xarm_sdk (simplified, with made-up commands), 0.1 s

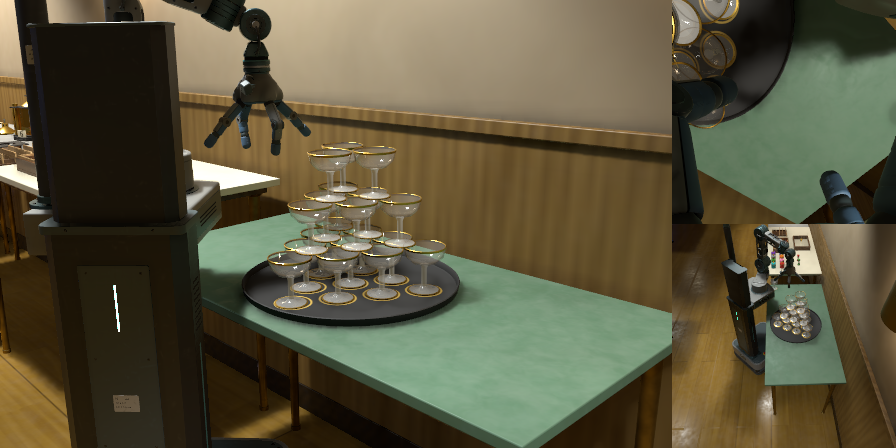R 259 -176 991, 0 0 -100, 76 65 0, 105, tips 0 -63 158, 126 0 136, 0 62 157, -126 0 136. Base. Camera -1318 -444 1227, 96 6 -26, 6 -100 -2
arm.set_servo_cartesian([259.2, -175.7, 991.2, -179.8, 0.1, 130.3])
arm.set_gripper_position(558)
arm.move_thumb(0.0, -62.5, 157.6)
arm.move_index(126.3, 0.0, 135.6)
arm.move_middle(0.0, 61.9, 157.3)
arm.move_ring(-126.3, 0.0, 135.6)
base.move(0.0, 0.0, 0.0)

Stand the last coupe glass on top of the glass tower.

arm.set_servo_cartesian([285.6, -133.2, 970.3, -180.1, 0.1, 130.4])
arm.set_gripper_position(559)
arm.move_thumb(0.0, -62.4, 157.5)
arm.move_middle(0.0, 62.0, 157.2)
